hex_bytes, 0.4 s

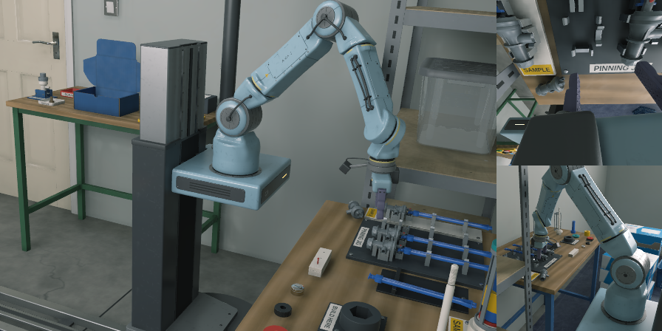R 372 499 1275, 7 100 -1, -19 0 -98, 72. Base. Camera 566, 2 31 95, 100 -7 0

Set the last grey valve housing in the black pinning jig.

51D3D37CD80F8D85D5007800800800
